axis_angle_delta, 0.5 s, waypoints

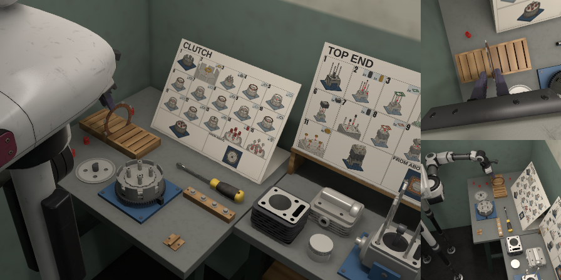R 697 202 938, 37 -8 -92, -19 -98 0, 18. Base. Camera -182 -522 1643, 74 33 -59, 45 -89 6

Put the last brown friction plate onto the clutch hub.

position: 1.0 -0.3 -1.9; rotation: 0.09 0.03 1.00 0.5
base: 0.0 0.0 0.0
